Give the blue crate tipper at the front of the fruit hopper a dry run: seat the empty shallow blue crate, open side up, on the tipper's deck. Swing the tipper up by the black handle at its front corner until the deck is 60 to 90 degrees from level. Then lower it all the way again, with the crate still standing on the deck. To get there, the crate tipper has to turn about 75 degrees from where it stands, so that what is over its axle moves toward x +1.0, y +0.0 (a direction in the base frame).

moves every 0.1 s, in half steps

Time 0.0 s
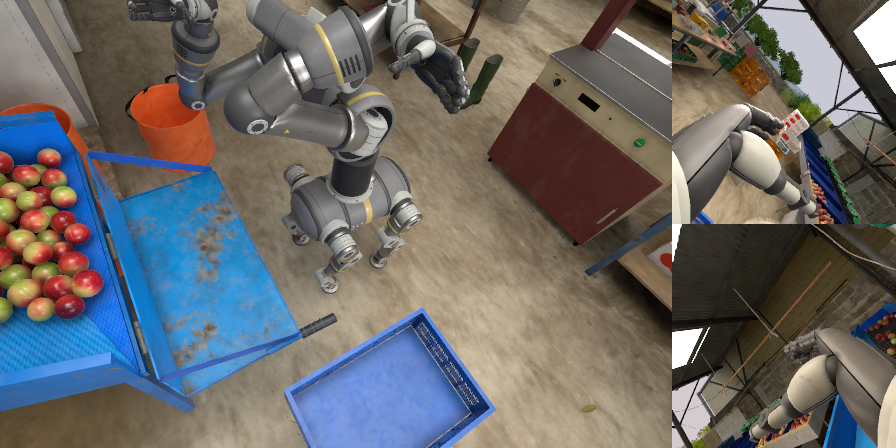C557 R427597432536483408411463473081t513490603i518589604m503590605r489590602l476588586e411690488 L543572361460493409409497540081t513510603i518411604m503410605r489410602l476412586e474614388

hold
L496506499503498499500t500497501i500503501m500504500r500504500l500503502
L488518493508496497500t500493501i500507501m500507500r500507500l500505503
L478534485517492496500t500490501i500510501m500510500r500510500l500507504
L468548479524488494500t500494500m500510500r500510500l500508504
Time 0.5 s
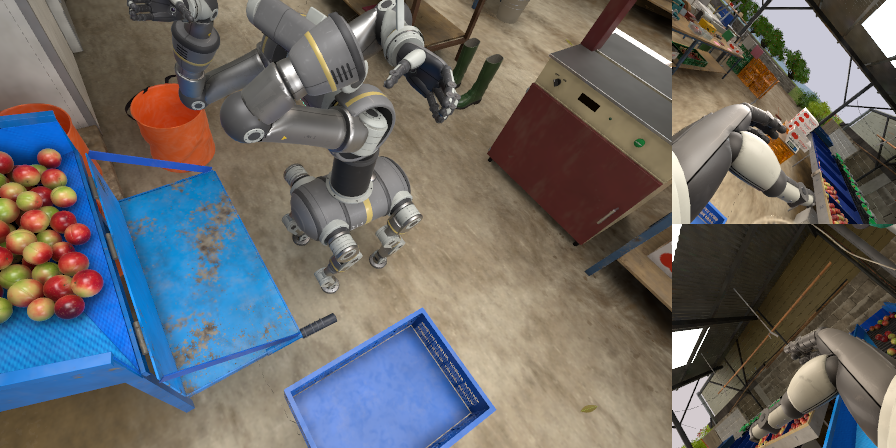C557 R427597433536483408411463473081t513490603i518589604m503590605r489590602l476588586e411690488 L539578359464502407407495536070t513502605i518420606m503419605r490419602l476418589e472619386

L458566475530482490500t500496500i500504500m500505500r500505500l500504502
L451584472535476488500t500497500i500501500m500501500r500503500l500503501
L449596471536474486500t500486501i500507501m500503500e476628478
L449602476534474483500t500499500i500501500m500502500e486638482
L456606481531474480500t500495500i500502500m500502500r500501500
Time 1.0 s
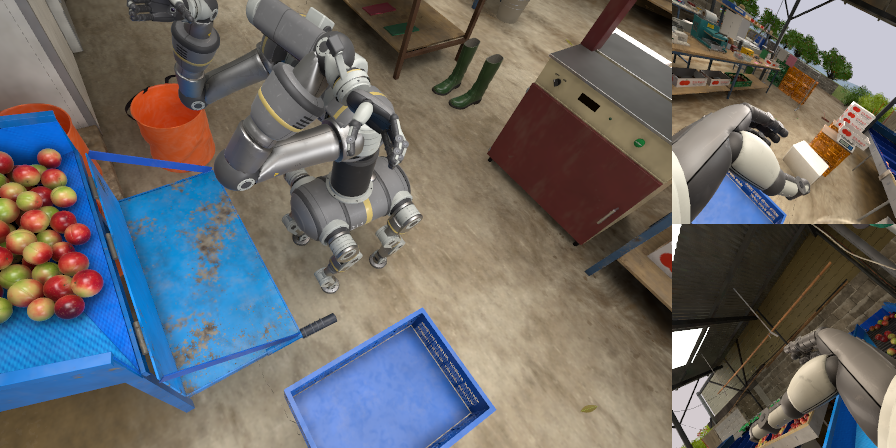C557 R427597432536483408411463473081t513490603i518589604m503590605r489590602l476588586e410690488 L527604352488535407401501513057t513494605i518425606m503425605r490424602l477423591e465649381

L460610482530474479500t501481498i500509500m500506500
L464612483527474476500t500502499i500499499m499500500
L467614485524476473500i500497499m500498500l500501500e538660519
L474616483520480471500m500497500e554658528
L481616482519486469500l501501501e568652540
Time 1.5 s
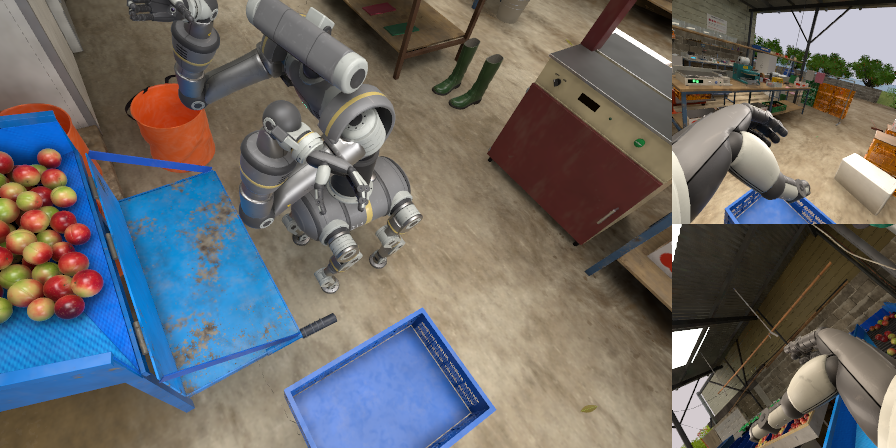C557 R427597432536483408411463473081t513490603i518589604m503590605r489590602l476588586e410690488 L519636348520553418403525493058t513495604i518425605m503425605r490424602l477424591e473693385

L488618482517490468500t500502500e581642551
L497618481517494468500e592630560
L502618479517500468500l500499500e599614565
L507618477516506470500e610598565
L512618475518510471500e631582549
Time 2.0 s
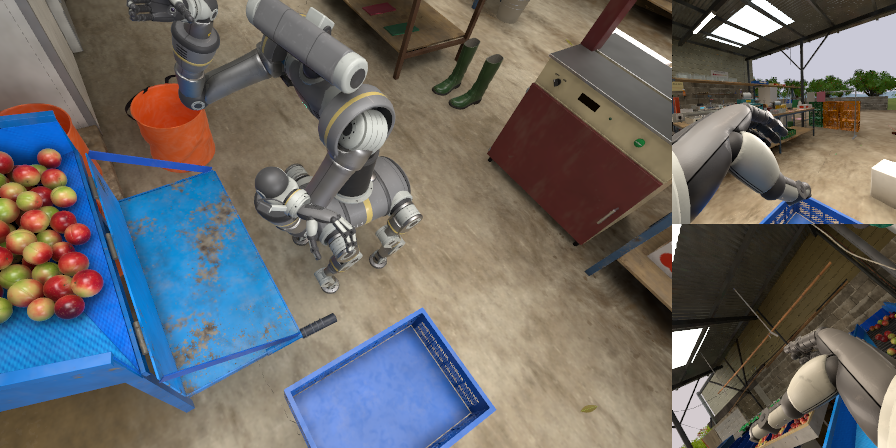C557 R427597432536483408411463473081t513490603i518589604m503590605r489590602l476588586e410690488 L520668343537556426415553498060t513497604i518425605m503425605r490424602l477423591e499727401

L517616472521512474500e630562547
L522614472521514478500e612544559
L523614475523518481500e602530562
L527614476527518485500e614518543
L531612476529518488500e606508535
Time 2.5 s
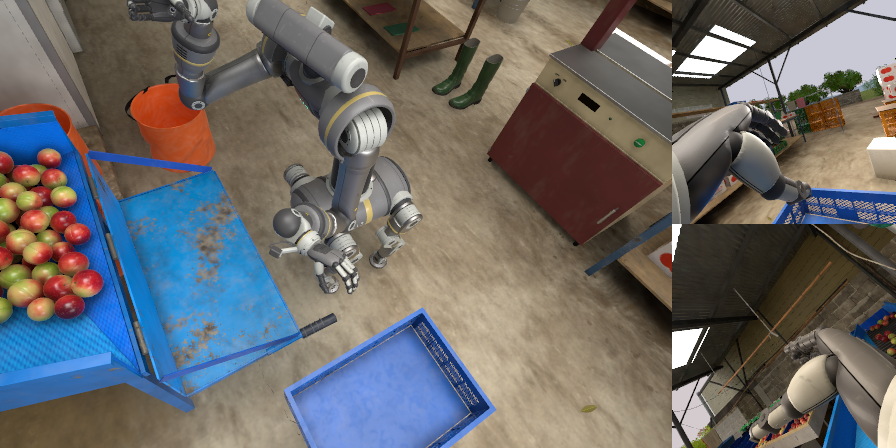C557 R427597432536483408411463473081t513490603i518589604m503590605r489590602l476588586e411690488 L527700335538565434429566523060t513497604i518425605m503425605r490424602l477423591e532738415

L535610477530520488500e606500527
L534610479534520490500e603492517
L536610480537518493500e601482505
L539608483539518494500e582480511
L542608486541518495500e558484516
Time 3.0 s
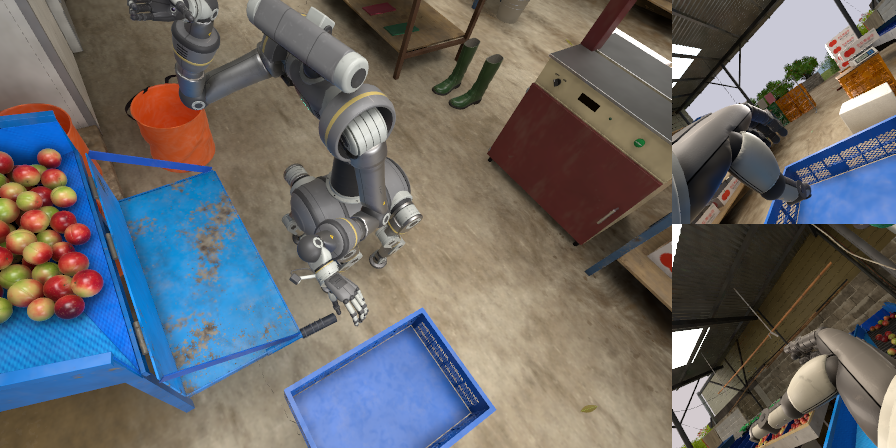C557 R428597433536483408411462473081t513490603i518589604m503590605r489590602l476588586e411690488 L537731331534581452441558557060t513497604i518425605m503425605r490424602l477423591e559735420

L541608488543516495500e544488515
L541604488545514494500e535488505
L543600489545514494500e529486497
L540594492540512496500e524488492
L532584495534508496500e515492489
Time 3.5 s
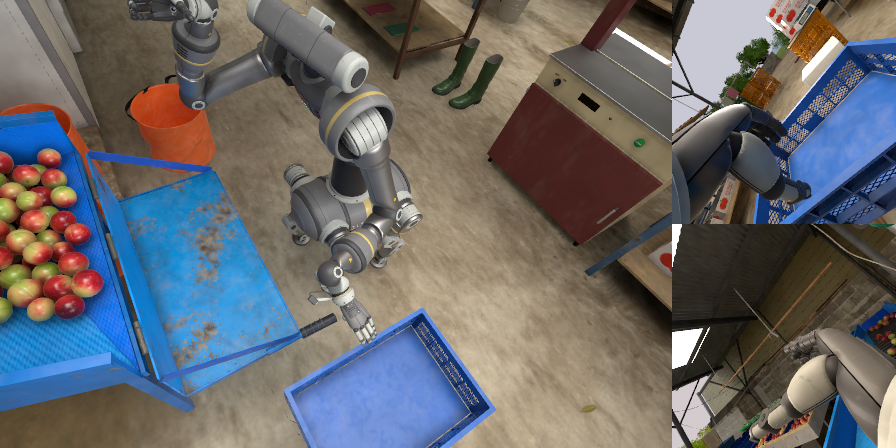C557 R427597433536483408411463473081t513490603i518589604m503590605r489590602l476588586e411690488 L548759329534593483452532582060t513497604i518425605m503425605r490424602l477423591e568732421

L520568497525506497500
L511552500513504499500
L506532502504502500500
L500512500
hold
